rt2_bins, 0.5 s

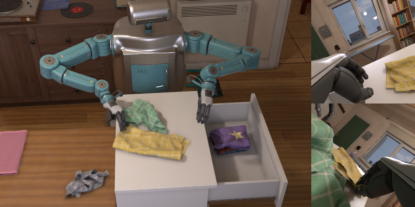R 540 -140 234, 52 24 -82, 74 35 57, 0, tips 14 39 126, 21 50 125, 4 49 126. L 577 208 302, 38 -32 -87, -93 -12 -36, 23, tips 15 -28 124, 21 -65 125, 4 -66 125. Base. Camera 1986 -29 1600, -76 2 -65, 5 100 -2

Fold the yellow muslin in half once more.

0 133 134 151 144 142 117 255 128 128 128 128 128 128 128 128 128 128 128 128 128 128 128 194 128 128 128 128 128 128 128 128 128 128 128 128
